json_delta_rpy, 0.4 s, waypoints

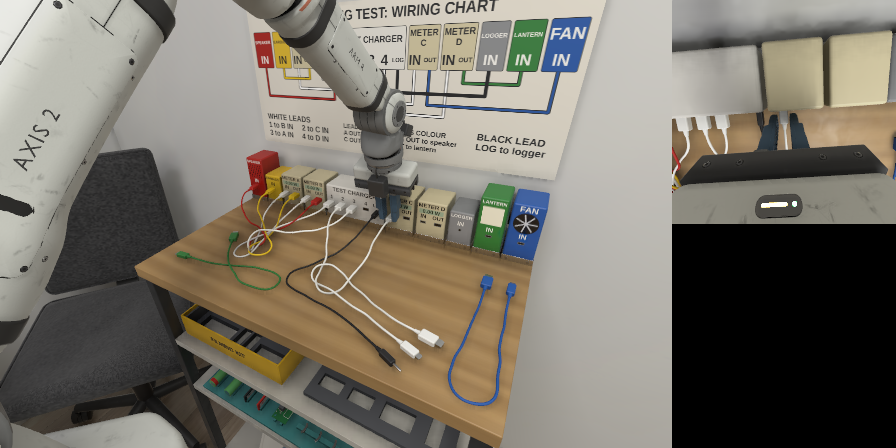R 485 -482 57, 18 -17 -97, -67 -74 0, 16. Base. Camera -108 -260 398, 85 -16 -50, -21 -98 -5

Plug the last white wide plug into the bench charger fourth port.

{"arm": {"position": {"x": -25.5, "y": 8.0, "z": 24.3}, "rotation": {"roll": -0.1, "pitch": 0.0, "yaw": -6.4}, "grip": 0.27}, "base": {"forward": 0.0, "left": -0.1, "turn_left": 0.0}}
